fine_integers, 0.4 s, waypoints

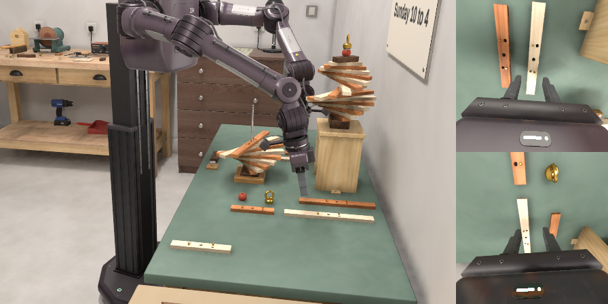R 656 -272 80, 21 8 -97, -32 95 0, 44. L 537 123 53, 0 0 -100, 27 -96 0, 44. Base. Camera 924 -1475 627, -36 87 -34, 92 39 2
65589,-27190,7988,-4764,28761,591,4406,53671,12302,5338,-31112,-4295,54,4405,0,0,0

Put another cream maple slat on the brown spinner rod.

67184,-28911,5396,-3987,28570,549,4406,53670,12314,5333,-31113,-4296,58,4405,-10,-10,4
